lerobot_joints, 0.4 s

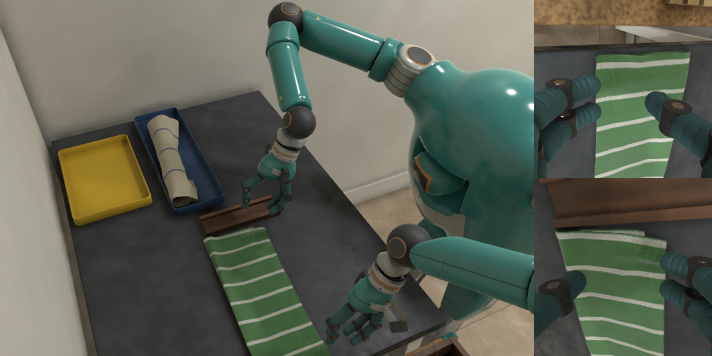R joints 120 73 -99 126 69 -66 -87, 503 -181 90, 42 0 -91, -90 12 -41, 55, tips 0 -36 145, 12 35 147, -12 36 147. L joints 127 77 -108 127 -109 61 83, 503 202 97, 42 -1 -91, 91 0 42, 32, tips 0 25 146, 12 -24 146, -12 -24 147. Torso joints 411. Base. Camera 833 576 932, -31 -67 -67, -91 42 0
{"right_j1.pos": 119.7, "right_j2.pos": 73.2, "right_j3.pos": -99.0, "right_j4.pos": 126.4, "right_j5.pos": 69.4, "right_j6.pos": -65.9, "right_j7.pos": -87.5, "right_grip.pos": 43, "right_thumb_x.pos": 0.0, "right_thumb_y.pos": -36.5, "right_thumb_z.pos": 145.5, "right_index_x.pos": 11.5, "right_index_y.pos": 35.1, "right_index_z.pos": 146.7, "right_middle_x.pos": -11.5, "right_middle_y.pos": 35.6, "right_middle_z.pos": 146.9, "left_j1.pos": 126.6, "left_j2.pos": 77.0, "left_j3.pos": -107.5, "left_j4.pos": 127.1, "left_j5.pos": -109.3, "left_j6.pos": 60.5, "left_j7.pos": 83.3, "left_grip.pos": 26, "left_thumb_x.pos": 0.0, "left_thumb_y.pos": 25.3, "left_thumb_z.pos": 145.9, "left_index_x.pos": 11.5, "left_index_y.pos": -24.3, "left_index_z.pos": 146.3, "left_middle_x.pos": -11.5, "left_middle_y.pos": -24.1, "left_middle_z.pos": 146.8, "t1.pos": 410.5, "forward.pos": 0.0, "left.pos": 0.0, "turn_left.pos": 0.0}

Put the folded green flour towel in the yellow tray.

{"right_j1.pos": 121.9, "right_j2.pos": 61.5, "right_j3.pos": -94.2, "right_j4.pos": 111.6, "right_j5.pos": 86.2, "right_j6.pos": -71.1, "right_j7.pos": -57.0, "right_grip.pos": 44, "right_thumb_x.pos": 0.0, "right_thumb_y.pos": -36.6, "right_thumb_z.pos": 145.4, "right_index_x.pos": 11.5, "right_index_y.pos": 35.5, "right_index_z.pos": 146.8, "right_middle_x.pos": -11.5, "right_middle_y.pos": 34.9, "right_middle_z.pos": 146.6, "left_j1.pos": 131.7, "left_j2.pos": 80.3, "left_j3.pos": -104.7, "left_j4.pos": 118.1, "left_j5.pos": -87.5, "left_j6.pos": 66.9, "left_j7.pos": 63.8, "left_grip.pos": 26, "left_thumb_x.pos": 0.0, "left_thumb_y.pos": 25.1, "left_thumb_z.pos": 145.7, "left_index_x.pos": 11.5, "left_index_y.pos": -24.4, "left_index_z.pos": 146.2, "left_middle_x.pos": -11.5, "left_middle_y.pos": -24.3, "left_middle_z.pos": 146.7, "t1.pos": 408.9, "forward.pos": 0.1, "left.pos": 0.0, "turn_left.pos": 0.0}
